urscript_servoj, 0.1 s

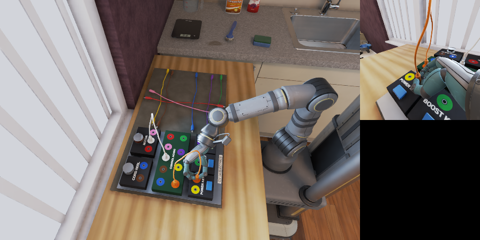R joints -35 -4 -21 114 65 46 -29, 423 246 954, -24 71 -66, 94 34 3, 0, tips 18 28 91, 15 47 92, 4 29 85. Torso joints 357. Base. Camera 436 521 1623, 9 -61 -79, -99 -14 -1
servoj([-0.6067, -0.0777, -0.3752, 1.9967, 1.1289, 0.8030, -0.4976])
rq_move(255)
set_thumb([0.018, 0.028, 0.091])
set_index([0.015, 0.047, 0.092])
set_middle([0.004, 0.029, 0.085])
set_torso([0.357])
set_base([0.000, 0.000, 0.0000])

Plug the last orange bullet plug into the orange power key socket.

servoj([-0.6102, -0.0749, -0.3724, 2.0236, 1.1486, 0.7919, -0.5234])
set_thumb([0.016, 0.041, 0.084])
set_index([0.018, 0.035, 0.084])
set_middle([0.004, 0.033, 0.090])
